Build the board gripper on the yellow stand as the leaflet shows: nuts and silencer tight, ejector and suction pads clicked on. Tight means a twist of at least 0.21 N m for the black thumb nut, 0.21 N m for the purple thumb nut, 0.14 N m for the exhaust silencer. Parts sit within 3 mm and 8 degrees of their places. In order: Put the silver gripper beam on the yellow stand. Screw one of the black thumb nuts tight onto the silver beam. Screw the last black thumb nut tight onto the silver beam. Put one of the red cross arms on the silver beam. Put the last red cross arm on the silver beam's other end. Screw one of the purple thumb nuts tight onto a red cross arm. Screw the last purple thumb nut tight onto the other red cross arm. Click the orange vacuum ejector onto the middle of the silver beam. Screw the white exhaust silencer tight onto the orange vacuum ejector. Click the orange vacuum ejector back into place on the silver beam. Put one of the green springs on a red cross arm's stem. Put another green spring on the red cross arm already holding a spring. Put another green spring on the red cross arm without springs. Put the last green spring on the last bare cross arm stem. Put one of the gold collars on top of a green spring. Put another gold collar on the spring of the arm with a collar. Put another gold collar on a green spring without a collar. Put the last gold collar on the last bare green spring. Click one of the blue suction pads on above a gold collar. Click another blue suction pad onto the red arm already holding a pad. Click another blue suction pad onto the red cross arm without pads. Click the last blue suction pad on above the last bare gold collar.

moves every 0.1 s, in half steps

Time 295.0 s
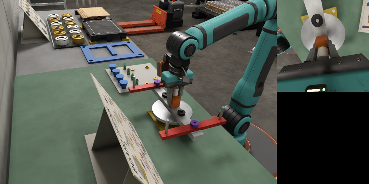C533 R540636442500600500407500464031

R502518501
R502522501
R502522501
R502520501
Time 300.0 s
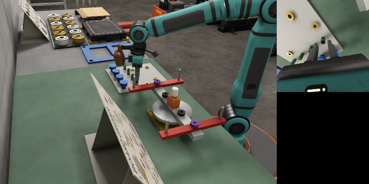C533 R505649508500600500492500400029

R502552500
R502542500
R502524500
hold
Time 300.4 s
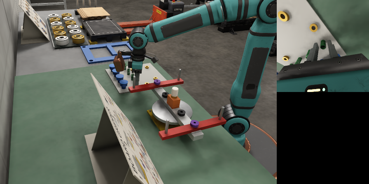C533 R505655508500600500492500400029

hold
hold
R502498498500500500482
hold
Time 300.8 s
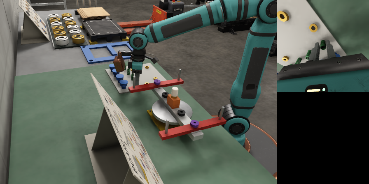C533 R505656508500600500492500400016

hold
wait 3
R502484500
R502466500
R502434500
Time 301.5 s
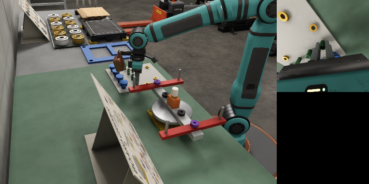C533 R505655508500600500492500400016

R504404498
R511380489
R522372476
R542380452
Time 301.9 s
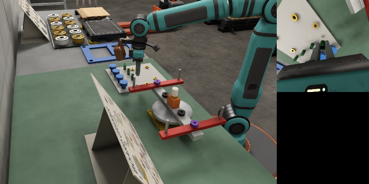C533 R506637507500600500492500400016

R560400429
R579428407
R588452394
R593470390498502500500
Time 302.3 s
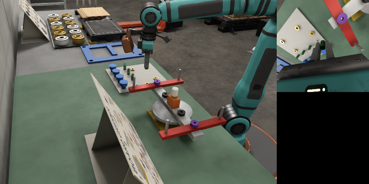C533 R514625496500600501492501400016

R595476388
R597480386
R596480385
R596480385
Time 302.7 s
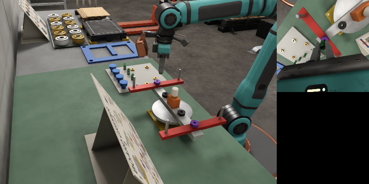C533 R531621476499600501491501400016

R596482387
R596482387
R596480387
R596480387
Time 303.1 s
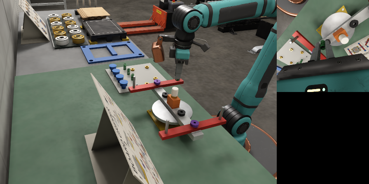C533 R546618457499600501491501400016

R598482387
R596482385
R596482385
R596480385498502498500
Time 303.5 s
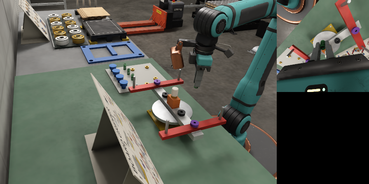C533 R561615439499600501491501400016

R596482387
R591492393
R579504406
R556520434
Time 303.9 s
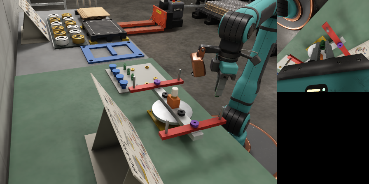C533 R575613422499600500490500401016

R532530463
R515526486
hold
hold
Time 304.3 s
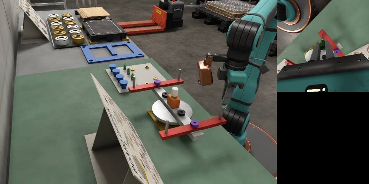C533 R579617418500600500490500401016

hold
hold
R502508500
R502518500
R502532500
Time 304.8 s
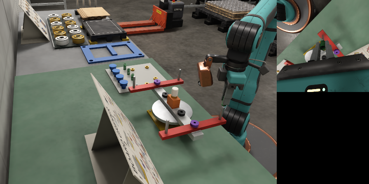C533 R579618417500600500490500401016

R502544500
R502560500
R502570500
R502564502
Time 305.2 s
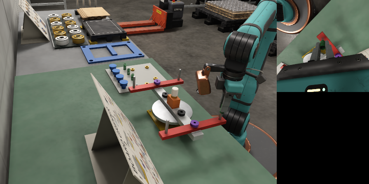C533 R579626417500600500490500401016

R502550502
R502528502
R502514502
hold
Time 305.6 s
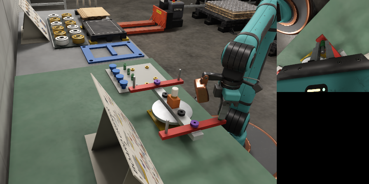C533 R579634417500600500490500401016

hold
R502500500500500500513
hold
hold
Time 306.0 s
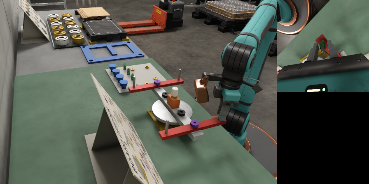C533 R579634417500600500490500401029

hold
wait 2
R500484502
R500466502
R500432502
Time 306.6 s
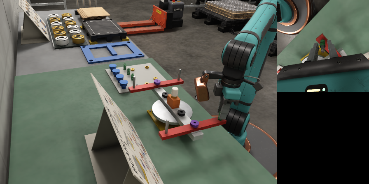C533 R579631417500600500490500401029

R497406508
R482390526
R465392550
R443424578
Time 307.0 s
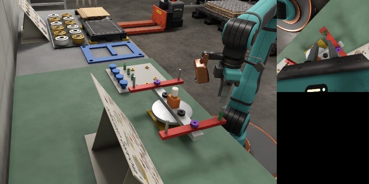C533 R576615422500600499490499401029

R427462598
R419498611
R415518617
R413526619
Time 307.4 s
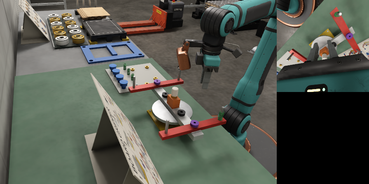C533 R563614439501600499490499401029

R413530619
R411530619
R412532621
R412532621
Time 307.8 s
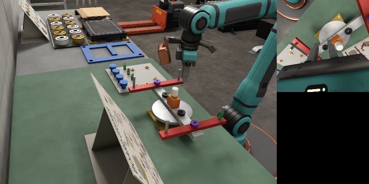C533 R548618457501600499490499401029

R412534621
R413532619
R413532619
R413532619
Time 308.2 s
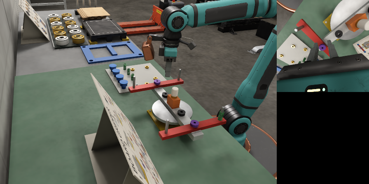C533 R534623476501600499490499401029

R412532621
R412534621
R412532621
R411532619
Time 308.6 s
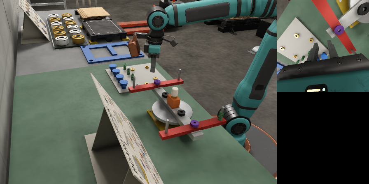C533 R522628492500600499490499401029

R411532619
R413534619
R415536617
R424548604
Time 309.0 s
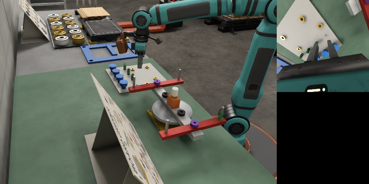C533 R506634513500600499490499401029

R436560587
R459562556
R479554530
R495534513
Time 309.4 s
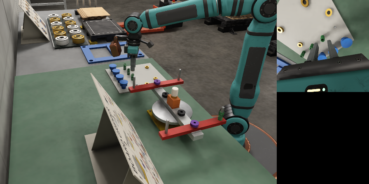C533 R499642522500600499490499401029

R500518504
R502506500
hold
hold
hold
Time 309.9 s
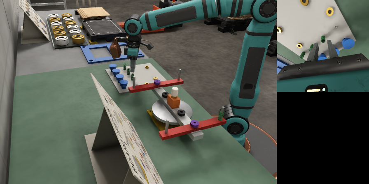C533 R499645523500600500490500401029

hold
hold
R502496498
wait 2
R502506498
R502520498
R504538498
R504552498
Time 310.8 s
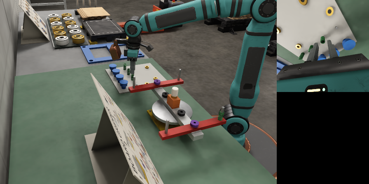C533 R499647522500600500490500401029

R504552498
R502542500
R502524500
hold
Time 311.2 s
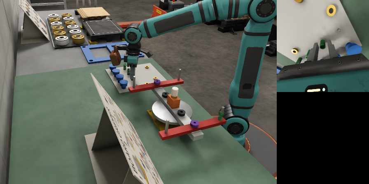C533 R499655522500600500490500401029

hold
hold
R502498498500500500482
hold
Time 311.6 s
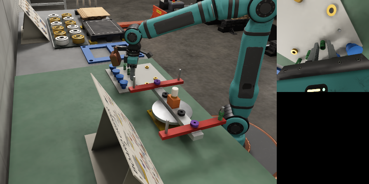C533 R499656522500600500490500401016

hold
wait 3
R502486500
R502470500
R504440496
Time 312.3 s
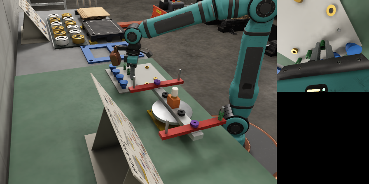C533 R499655522500600500490500401016

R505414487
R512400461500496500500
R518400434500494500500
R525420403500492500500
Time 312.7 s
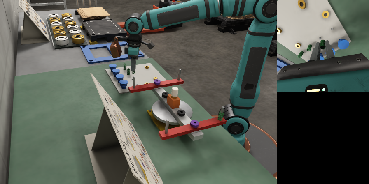C533 R500642519500600500491500400017

R528440383500492500505
R533458371500492500500
R534466366500490500500
R535468364498490500500
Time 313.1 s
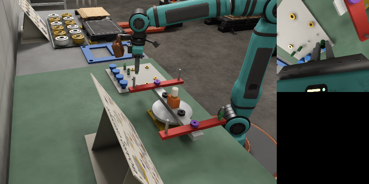C533 R504633501500600501495501400016

R535470365498490500500
R533470365498490500500
R533470364498490500500
R533470364498490500500
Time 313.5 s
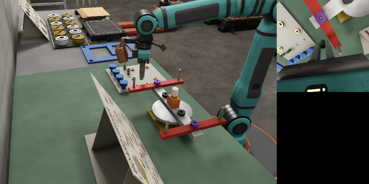C533 R509627477500600501502501400016

R533472363498490500500
R535472363498492500500
R535472364498492500500
R534472364498490500500
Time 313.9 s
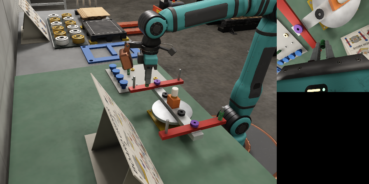C533 R514624458500600501506501400016

R534470364498490500500
R534472364498490498500
R534472365498490498500
R532470363498490500500
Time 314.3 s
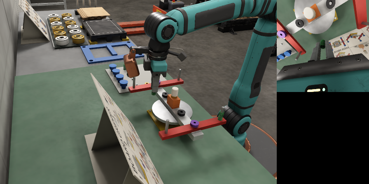C533 R520618433500600501513501401016

R534472363498490500500
R534470363498490500500
R533474366498490500500
R530486375498492500500
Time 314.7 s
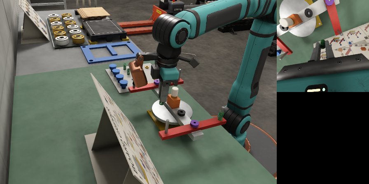C533 R525614412499600501518501402016

R526500393498494500500
R519516426
R510524461
R505522487
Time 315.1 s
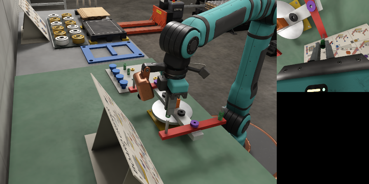C533 R528615397500600500521500402016

hold
R500504500500498500500
hold
hold
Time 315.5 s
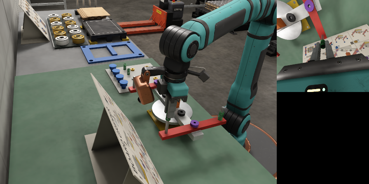C533 R528617397500600500521500402016

hold
R501506504
R501516504
R501530504
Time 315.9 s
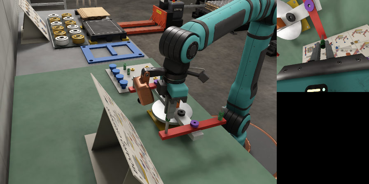C533 R528618397500600500522500402016

R502542502
R502560502
R502570502
R502564502
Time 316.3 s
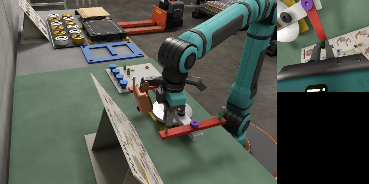C533 R528625397500600500522500402016

R502548502
R502526502
hold
hold
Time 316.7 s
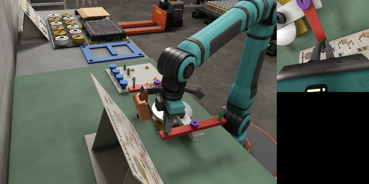C533 R528633397500600500522500402016

hold
hold
R502504502500500500513
hold
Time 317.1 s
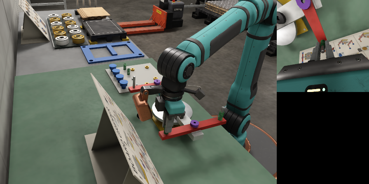C533 R528633397500600500522500402016

hold
hold
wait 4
R500498502
R499498504
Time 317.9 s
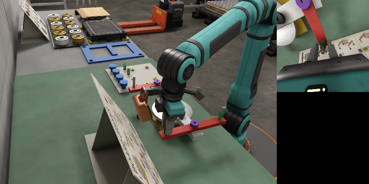C533 R528634397500600500522500402029

hold
hold
hold
R502484502
R502466502
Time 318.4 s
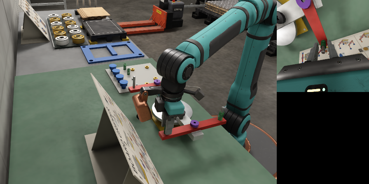C533 R528633398500600500522500402029

R501434504
R500406508
R495390530
R487392557500502500500
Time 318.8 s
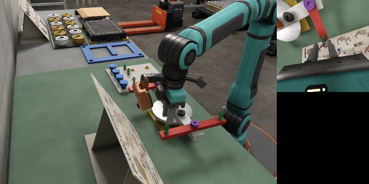C533 R527621399500600500522500402029

R479422592
R474458619
R469494634
R468514640500502500500
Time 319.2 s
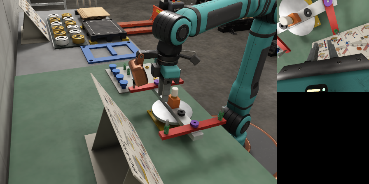C533 R523612415500600500521500402029

R467526642
R466530642
R466530642502502500500
R466530642
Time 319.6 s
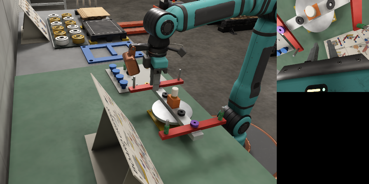C533 R518616437500600499520499402029

R467532642
R467532642
R467532642502502500500
R468530642
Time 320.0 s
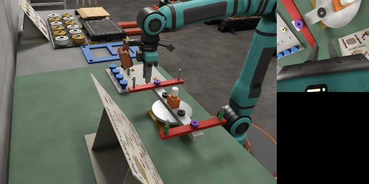C533 R512621460500600499519499402029

R468532642
R466532642
R467532642502502500500
R467530642
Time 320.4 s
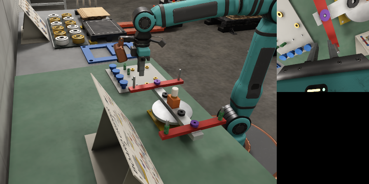C533 R507627482500600499518499402029

R467530642
R468532643
R466532642
R466532642502502500500
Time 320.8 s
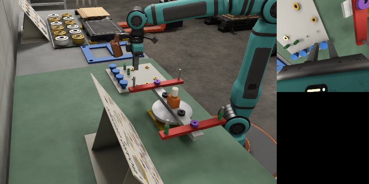C533 R501632505501600499518499402029

R467532640
R467534638
R469536631502502502500
R474542615
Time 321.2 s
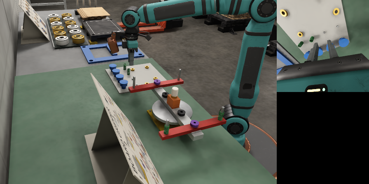C533 R496637527500600499517499401029

R482544580
R491542543
R497530516
R501516504
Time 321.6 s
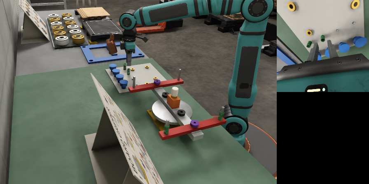C533 R493644537500600499516499401029

R502504500502500500500
R502500500
hold
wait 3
R503496496
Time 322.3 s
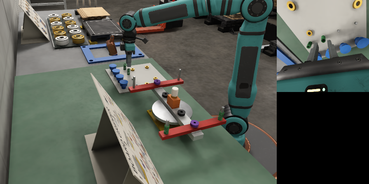C533 R493645537500600500516500401029

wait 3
R502498498
hold
hold
R502506498
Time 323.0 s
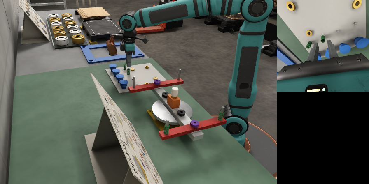C533 R493645537500600500516500401029

R502518498
R504538499
R504552499
R504552499
